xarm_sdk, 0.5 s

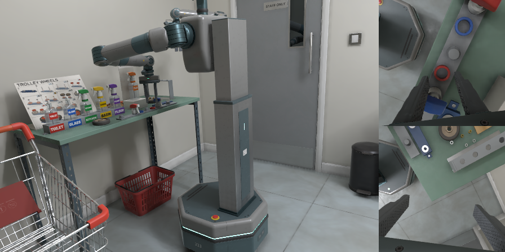R 512 -330 1217, 0 0 -100, 79 -61 0, 125. L 454 71 904, 0 0 -100, 85 53 0, 50. Base. Camera -887 1410 1222, 59 -76 -26, -80 -60 -8
right.set_servo_cartesian([511.8, -329.5, 1216.6, -180.0, -0.2, 52.5])
right.set_gripper_position(833)
left.set_servo_cartesian([454.4, 71.2, 903.6, -179.9, -0.1, 122.1])
left.set_gripper_position(330)
base.move(0.0, 0.0, 0.0)

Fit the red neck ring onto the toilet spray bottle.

right.set_servo_cartesian([511.7, -329.3, 1216.7, -180.0, -0.1, 52.5])
left.set_servo_cartesian([454.8, 71.7, 867.9, -180.0, -0.1, 122.0])
